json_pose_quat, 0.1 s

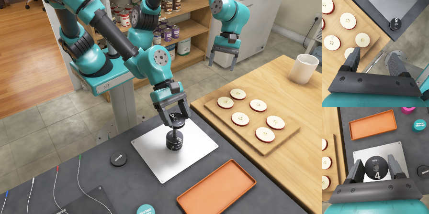R 738 -202 144, 69 -9 -72, -13 -99 0, 60. L 658 106 161, 25 -49 -84, -88 -47 0, 72. Camera 1078 -550 676, -54 45 -71, 64 77 0
{"right": {"position": [0.738, -0.202, 0.144], "rotation": [0.025, 0.925, -0.063, 0.374], "gripper": 0.060}, "left": {"position": [0.658, 0.106, 0.161], "rotation": [0.149, 0.821, -0.494, 0.244], "gripper": 0.072}}

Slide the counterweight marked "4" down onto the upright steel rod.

{"right": {"position": [0.737, -0.202, 0.138], "gripper": 0.047}}
